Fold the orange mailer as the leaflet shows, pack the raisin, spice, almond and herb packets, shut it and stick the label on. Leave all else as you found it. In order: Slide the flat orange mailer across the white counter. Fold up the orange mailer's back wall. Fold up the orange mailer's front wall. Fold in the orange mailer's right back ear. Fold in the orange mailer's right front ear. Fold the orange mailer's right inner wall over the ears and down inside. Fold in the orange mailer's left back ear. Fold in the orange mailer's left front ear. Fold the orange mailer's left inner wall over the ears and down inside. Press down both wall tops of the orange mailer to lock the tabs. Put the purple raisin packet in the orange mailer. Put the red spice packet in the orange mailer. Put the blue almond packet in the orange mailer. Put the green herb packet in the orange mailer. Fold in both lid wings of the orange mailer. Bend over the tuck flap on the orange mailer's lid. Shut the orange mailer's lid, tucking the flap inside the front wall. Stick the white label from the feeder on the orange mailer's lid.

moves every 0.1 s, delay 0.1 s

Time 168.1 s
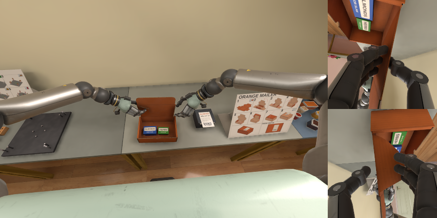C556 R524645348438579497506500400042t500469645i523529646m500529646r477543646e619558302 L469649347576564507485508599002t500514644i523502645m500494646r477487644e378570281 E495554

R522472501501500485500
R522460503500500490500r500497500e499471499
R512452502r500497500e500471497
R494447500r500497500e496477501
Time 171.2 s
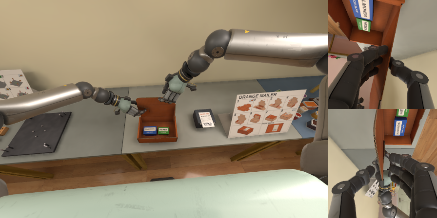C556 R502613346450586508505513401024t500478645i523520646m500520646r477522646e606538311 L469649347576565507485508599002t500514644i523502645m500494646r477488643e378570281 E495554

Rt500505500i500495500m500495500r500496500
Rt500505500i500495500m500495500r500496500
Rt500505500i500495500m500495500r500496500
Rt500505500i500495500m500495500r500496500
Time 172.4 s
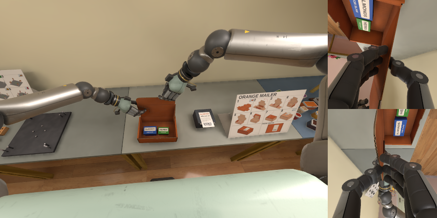C556 R502613346450586508505513401000t500492646i523504647m500507648r477508646e606539311 L469649347576565507485508599002t500514644i523502645m500494646r477488643e378570281 E495554

R487520505t500505498i500498499m500495498r500500499
R489520500t500508496i500495498m500493497r500499499
R490520498t500509496i500491496m500493497
R493514499t500510496
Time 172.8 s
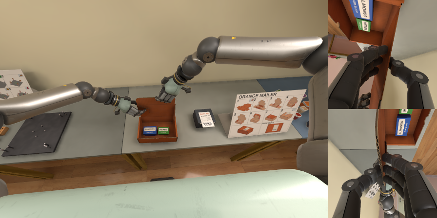C555 R497620348449586508505512401000t500491646i523507648m500507648r477507646e601541315 L469649347576565507484508598002t500514644i523502645m500494646r477488643e378570281 E495554

Rt500511495r500496499
R498505498t500512495
hold
Rt500514494i500491497m500493498r500495498
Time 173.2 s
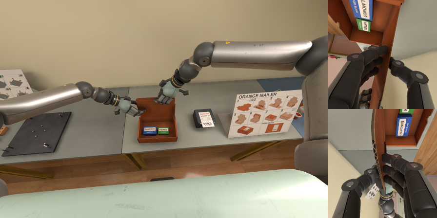C555 R495623348449586508505512401000t500491646i523507647m500507647r477507646e599543316 L469649347576565507484508598002t500514644i523502645m500494646r477488643e377570281 E495554

hold
Rt500515493m500492497r500494498
Rt500516492i500490496r500494497
hold
Rt500518491i500489495m500490496r500493497
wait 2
Rt500520490i500488495m500489496r500492497 L501499500505506500500t500490496i500510494m500502499r500504498
L501499500508511500500t500501500i500501500m500501500r500501500
Rt500521489i500487495m500488495r500491496 L501498499506508500500i500501500m500499500r500499500
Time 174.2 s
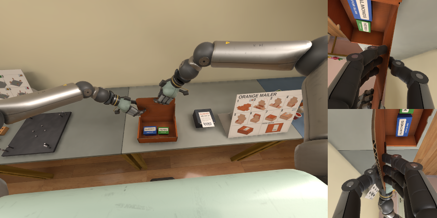C555 R495623348449586508505512401000t500492645i523506647m500507647r477507646e599543316 L469649348576565505490504599003t500514644i523500646m500494646r477489643e378569282 E495554

L502499498i500501499r500498501
Rt500523487i500486494r500490495 L501499497t500500499m500498500r500497501
L499500496i500501499
Rt500524486i500485493m500487494r500489495 L497500496t500503500i500497499m500495500r500494501
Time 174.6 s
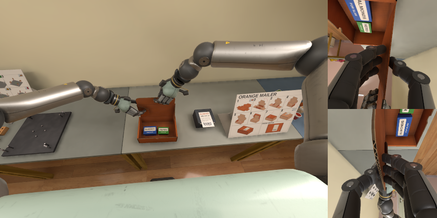C555 R495623348449586508505512401000t500492645i523506647m500506647r477507646e599543316 L469649347576564504495500600008t500518644i523498646m500492647r477487644e378569282 E495554

L495500496t500508500i500487499m500486500r500488502
Rt500525486m500486494r500488495 L493500495500500501500t500513500i500481498m500481499r500483502
Rt500526485i500484493 L492499495500500502500t500517500i500476501m500483500r500479502
L491498496500500503500t500510500i500483501m500490500r500481501
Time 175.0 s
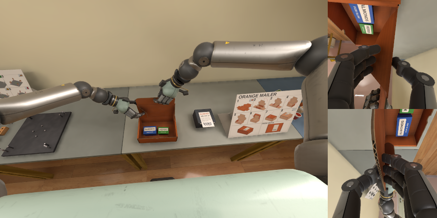C555 R495623348449586508505512401000t500492645i523506647m500506647r477507646e599543316 L467649345576565504495500600032t500527645i523484645m500477646r477473646e377568281 E495554

Rt500527484m500485493r500487494 L489498496500500505500t500503500
L487497496499500507500t500498500m500499500r500499500
L486495496499500508500t500497500r500504500
L483493496500500511500t500497500r500505500
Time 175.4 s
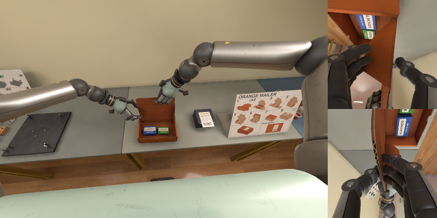C555 R495623348449586508505512401000t500492645i523506647m500506647r477507646e599543316 L461648344570571503495501600044t500533645i523471646m500471646r477459647e375565280 E495554

L480491496499500514500r500504500
L479485497499500516500r500503500
L478480500499500516500r500503500e504474508
L476480511499500512500r500503500e507477511
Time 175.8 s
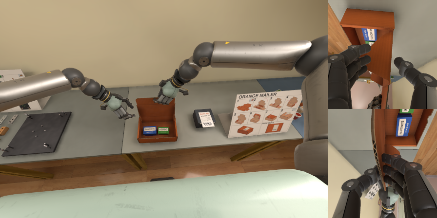C555 R495623348449586508505512401000t500492645i523506647m500506647r477507646e599543316 L452644343554584503495500600042t500531645i523471646m500471646r477464647e374558280 E495554

L474481521499500507500r500503500e510481512
L485474521r500503500
L499470519r500503500
L509489529499500498500r500503500
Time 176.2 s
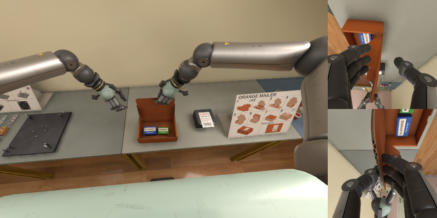C555 R495624348449586508505512401000t500492645i523506647m500506647r477507646e599543316 L444634351546589502494501600042t500531645i523471646m500471646r477467647e377549283 E495554

L515510543498500494500r500503500
L516525548498500492500
L516529547498499492500
L520532541498499492500r500501500
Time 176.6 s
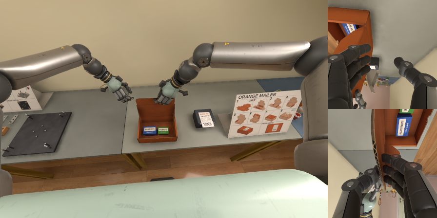C555 R495624348449586508505512401000t500492645i523506647m500506647r477507646e599543316 L450639369554584499495505600042t500531645i523471646m500471646r477470647e391552296 E495554

L527535534498499491500e566531529
L534536522498499491500
L540535511498499492500
R500503498 L543535499498499492500
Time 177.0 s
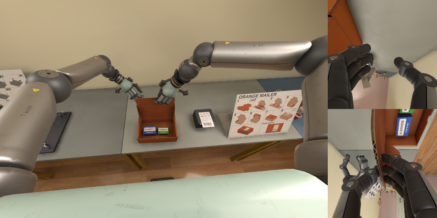C556 R495623348449586508505512401000t500492645i523506647m500506647r477507646e599543315 L463654382565576496495510599042t500531645i523471646m500471646r477471647e417564309 E495554

L546534489498499492500
L545532484499499493500
L544529482499499494500
L538525483499499496500
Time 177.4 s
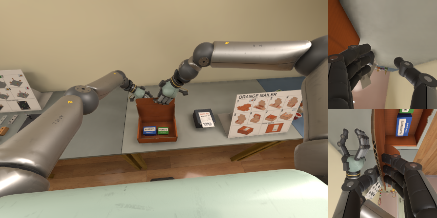C556 R495623348449586508505512401000t500492645i523506647m500506647r477507646e599543316 L483668379573568494496513599042t500531645i523471646m500471646r477471647e432579309 E495554

L530519487
L516510492
hold
hold
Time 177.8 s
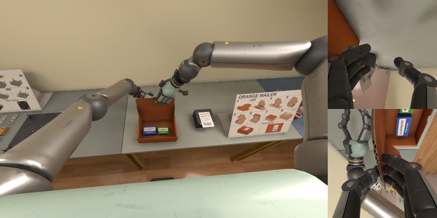C556 R495623348449585508505512401000t500492645i523506647m500506647r477507646e599543316 L494676375574567494495514599042t500531645i523471646m500471646r477471647e438586307 E495554

hold
hold
L499498497
L498497497
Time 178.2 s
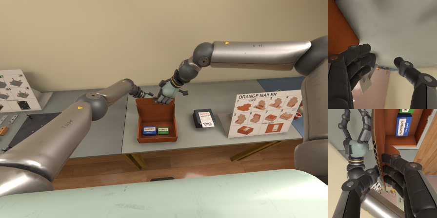C556 R495623348449585508505512401000t500492645i523506647m500506647r477507646e599543316 L494676375574567494495514599042t500531645i523471646m500471646r477471647e438586307 E495554

hold
Rm500486494r500486493
L500499497
hold
L501504493500499500500
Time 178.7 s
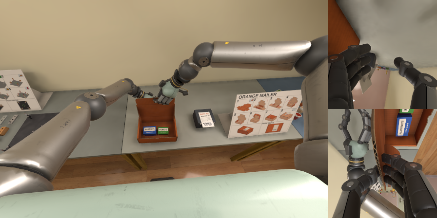C556 R495623348449585508505512401000t500492645i523506647m500506647r477507646e599543316 L494675375574567494495514599042t500531645i523471646m500471646r477471647e437585307 E495554

L504514484500498499500
R499503502498500499500 L505518481500498499500
R498502511496499499500 L503511485
R498503511502498500500 L501503492
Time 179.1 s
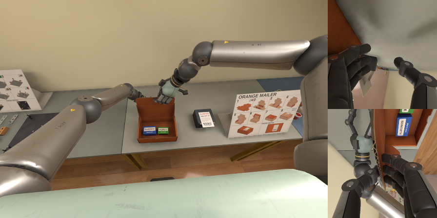C555 R495623349449586506506510401000t500492645i523506647m500506647r477507646e598543316 L496681370575566496493514599042t500531645i523471646m500471646r477471647e432588305 E495554

R498505499517499501500 L500501496
R500507488531500501500e519506491
R500510482538500502500e518511491
R500511481539500502500i500482492r500488495
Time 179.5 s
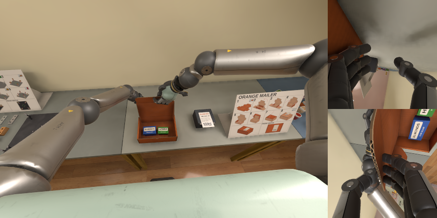C556 R494624350447579531506540409000t500491645i523507647m500506647r477505645e601544314 L496682368575566496493514599042t500531645i523471646m500471646r477471647e430589304 E495554

R500511486531500501500 Li500499501
R500509492522500501500
R499508495517500501500 Li500498501
R499508494515500501500
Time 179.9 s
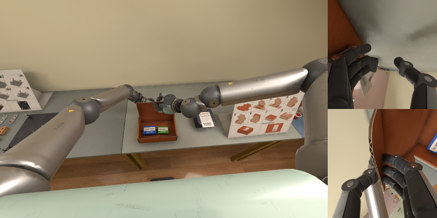C555 R494626345445558560504574432000t500491645i523507647m500506647r477505645e607554312 L496682368575566495493514599042t500531645i523471647m500471646r477471647e431589305 E495554

R499507493515499501500e505542490 Li500499500
R499507494515500501500e501549489
R500509495516500500500e494553489
R500510496518500500500e488556487
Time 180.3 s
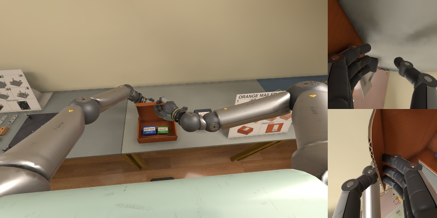C555 R494628343444543571503586449000t500491646i523507648m500506647r477505645e609571308 L496681368575566495493514599042t500531645i523471647m500471646r477471647e430589305 E495554

R501511496520501501500e484554486
R501510497521501501500 Li500499499
R501510497521501501500
R501513497526501501500
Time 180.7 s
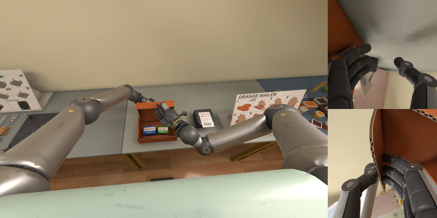C555 R494632342443521580501597476000t500491646i523507648m500506647r477505645e604592302 L496682368575566496493514599042t500531645i523472647m500471646r477471647e431589305 E495554

R501516499535501502500e475549475
R501518500541501503500e474556463
R501517501539502502500i500481490m500487494r500490495e471551461
R501515502534502501500e467541466
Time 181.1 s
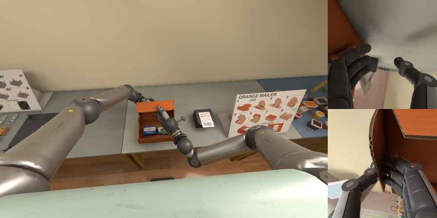C556 R494638342444476579497596526000t500491646i523508648m500506647r477504645e595612291 L496682368575566496493515599042t500531645i523471646m500471646r477471647e431589304 E495554

R501509501521501500500e476524480
R501503499 Li500498501
Rt500528483i500479490m500487495r500492496
hold
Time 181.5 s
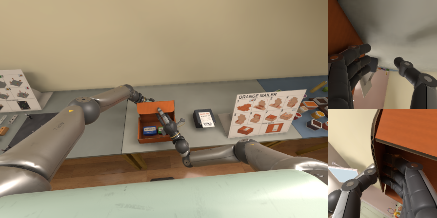C556 R495641342445457571496587549000t500491646i523508648m500506647r477504645e587623282 L496682368575566495493515599042t500531645i523471647m500471646r477471647e431589304 E495554

R500499500
hold
hold
R500498499t500518491i500487495m500492497r500495498
R500497499t500503499i500498500m500499500r500499500e502501497
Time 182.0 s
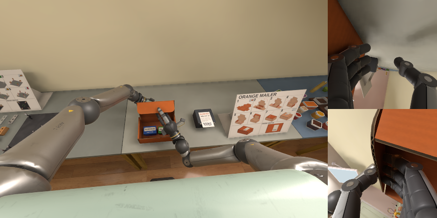C556 R495641342445457572496587549000t500491646i523508648m500506648r477504645e586623282 L496682368575566496493514599042t500531645i523470647m500471646r477471647e431589305 E495554

R501496498497500500500t500499500i500501500m500501500r500501500e508499495
R502496496493500499500e515496496 Li500500499
R505497492488500498500t500501499i500500499m500501500r500502500e524493493
R508497487483500499500t500501499i500501499m500502500r500502500e531491489
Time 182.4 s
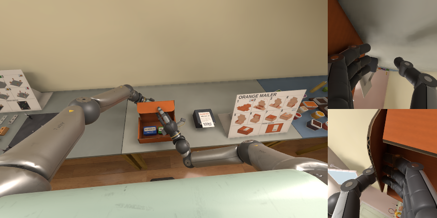C556 R495640342445461574496590544002t500487647i523510649m500507648r477504645e590622280 L496682368575566496493515599042t500531645i523471647m500471646r477471647e431589305 E495554

R512496483478500499500t500498499i500504500m500504500r500505500e536486490
R514495481475498498500t500495498i500507499m500508499r500509501e539479495
R517487479476493498500t500492497i500508499m500510499r500512501e548464499
R521477479477488499500t500490497i500509499m500511499r500514501e556447501
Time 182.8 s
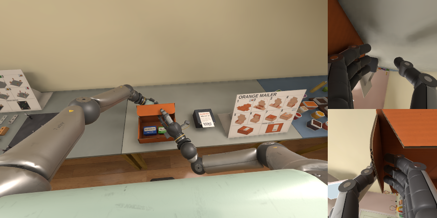C555 R500639336444488582499599514010t500484646i523513648m500511647r477509645e606616277 L496682368575566495493515599042t500531645i523471646m500471646r477471647e431589305 E495554

R521471488476486500500t500487498i500510500m500511500r500514501
R519469499475486501500t500487499i500511500m500511500r500513501
R516468506474488501500t500490501i500511500m500512500r500512501
R508471510474495499500t500491501i500512500m500512500r500512500
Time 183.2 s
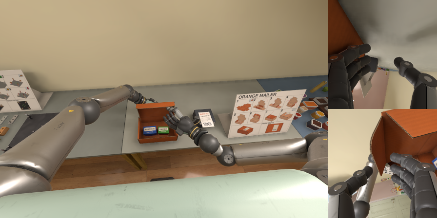C555 R508628331430517569501597477035t500471644i523524647m500524647r477525646e629590277 L496682368575566496493514599042t500531645i523471646m500471646r477471647e430589305 E495554

R501473513475501498500r500508500
R498474515477503497500r500504500 Li500501500
R494478516478504494500
R490484515478507491500
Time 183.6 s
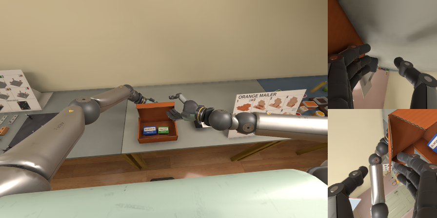C555 R510617336429542556503582443054t500463645i523535647m500535647r477536647e635569279 L496682368575566496493514599042t500531645i523471646m500471646r477471647e430589305 E495554

R487488515479509489500e462467557
R486488516479509488500e454460558
R482492515479509485500
R477499514479509481500
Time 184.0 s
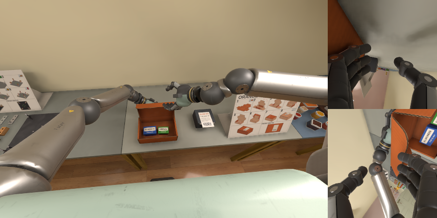C556 R506612343443568547506560420055t500463645i523536647m500536647r477536647e621555300 L496682368575566496493514599042t500531645i523471646m500471646r477471647e430589304 E495554

R473502514478510478500e415457548
R472506513478509477500e409463537
R472512512481507478500e408471524
R473519512483505478500e405474512
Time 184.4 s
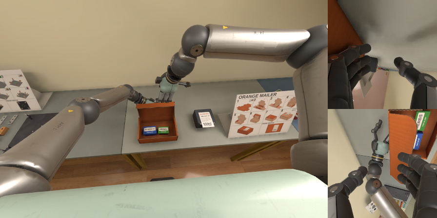C556 R497613350474593527508530405055t500463645i523536647m500536647r477536647e587538320 L496682368575566496493514599042t500531645i523471646m500471646r477471647e431589304 E495554

R480515510488503482500e418482503
R490506505494502491500e456492499
hold
hold
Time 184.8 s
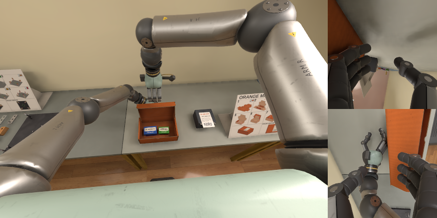C556 R490619354500600510507510401055t500463645i523536647m500536647r477536647e557529321 L497682368575566496493514599042t500531645i523471646m500471646r477471647e432589304 E495554

R503499498
hold
hold
R497500499
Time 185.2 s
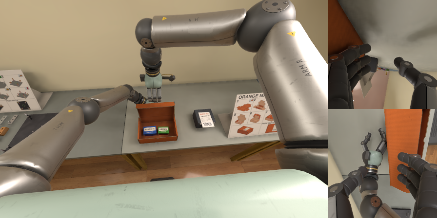C556 R489619355499599510507510401055t500463645i523536647m500536647r477536647e555529322 L496682368575566496493514599042t500531645i523471646m500471646r477471647e430589304 E495554

hold
hold
hold
R503510491500498500500e500497499 L500499498501498500500
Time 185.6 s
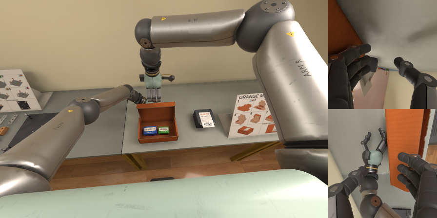C556 R489619355499599510507510401055t500463645i523536647m500536647r477536647e556530322 L497682368575566496493514599042t500531645i523471646m500471646r477471647e431589304 E495554

R504521484499496500500e500496499 L498499498501496500500
R503522479500497500500e501497499
R502520477502499500500e503503501
R503521476503500500500e504509503
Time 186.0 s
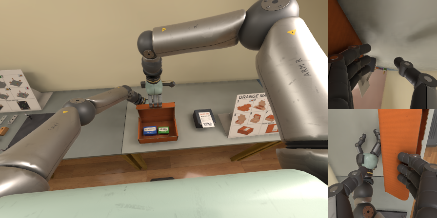C556 R490626349499600510511510401055t500463645i523536647m500536647r477536647e556528321 L496682368575566499490514599042t500531645i523471646m500471646r477471647e427589303 E495554

R504522476503500501500e502511503
R503522477503500501500e501513503
R503523478504500501500e501519504
R502524479506500501500i500501500e501522505 Li500499501
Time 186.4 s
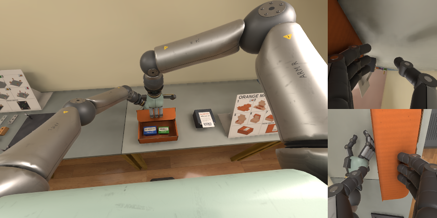C556 R491635339498599514511514402055t500463645i523535647m500535647r477536647e557531322 L496682368575566499490514599042t500531645i523472646m500471646r477471647e427589303 E495554

R502526480507500501500e497521504
R501527483509500501500e489516502
R502528484511500501500e487519502
R501529485514500501500e480521501
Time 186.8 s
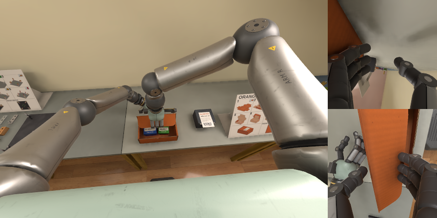C556 R492646332497597524510524404056t500463645i523536646m500536647r477536647e555539324 L496682368575566499490514599042t500531645i523471647m500471646r477471647e427589303 E495554

R501530487516500502500
R501530487514500502500r500499500
R501527489511500501500 Li500500499
R500517494507500500500
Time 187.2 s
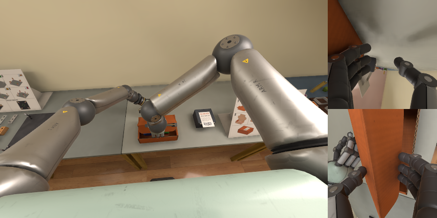C556 R493659326495590543510543410057t500462645i523537646m500537647r477537647e546548324 L496681368575566499490514599042t500531645i523471647m500471646r477471647e427589304 E495554

hold
Rt500506500i500497500m500497500r500497500
Rt500507499m500496499r500497499
Li500498500
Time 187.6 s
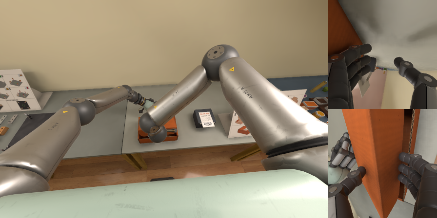C556 R493663324495587549510549413059t500461645i523537647m500537647r477537647e541553323 L496681368575566499490514599042t500531645i523472646m500471646r477471647e427589304 E495554

Ri500497499
Rt500505500 Li500498501
Ri500497500
R501501499498500500500
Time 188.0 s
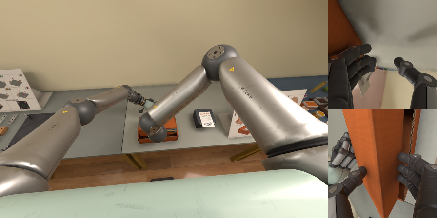C556 R493663325495587549509549413056t500462644i523536646m500536646r477536646e541553323 L496681368575566499490514599042t500531645i523471646m500471646r477471647e427589303 E495554

R501502498492500499500t500504500i500498500m500498500r500498500 Li500499500
R501503498487500499500t500502500i500499500m500499500r500499500
R501504499486500499500
R501503499488500499500t500501500
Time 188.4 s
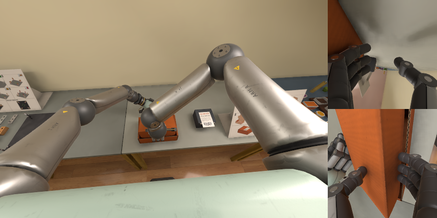C556 R493664324496592539510540409056t500462645i523536647m500536646r477536646e546552324 L496681368575566499490514599042t500531645i523471647m500471646r477471647e427589304 E495554

R501502500493500499500i500499500
Rm500499500
Rr500500501
Rt500500501
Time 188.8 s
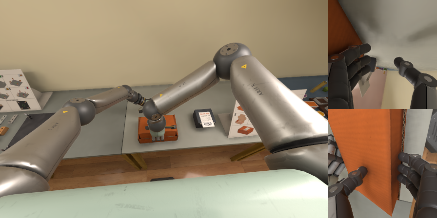C556 R493665323497596529510530405056t500463644i523536647m500536646r477536646e550552324 L496681368575566499490514599042t500531645i523471647m500471646r477471647e427589304 E495554

R501501500498500500500i500501500m500501500
R501502500495500499500
R501504499490500499500r500500499
R501506498484500499500t500499500 Li500499499
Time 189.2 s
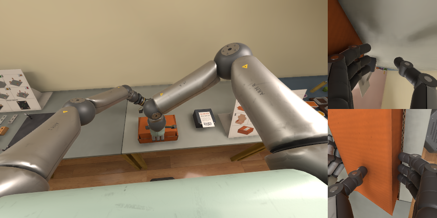C556 R493665323497596527510527404056t500462645i523537647m500536646r477536647e550552324 L496681368575566499490514599042t500531645i523471647m500471646r477471647e427589304 E495554

R501506497482500498500t500499500i500499500m500499500
R501505497485500498500e502504500
R501505497490500499500t500501500e499504500 Li500499500
R501505498493500500500
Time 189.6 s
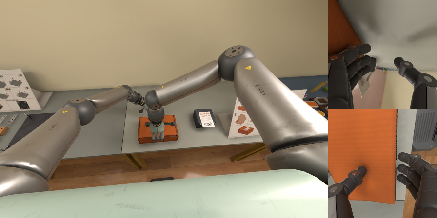C556 R493668321500600502511502401058t500461645i523536647m500536646r477536646e553555324 L496681368575566499490514599042t500531645i523471646m500471646r477471647e427589303 E495554

R501504498495500500500
Rt500502500
Rt500503500
Li500500501
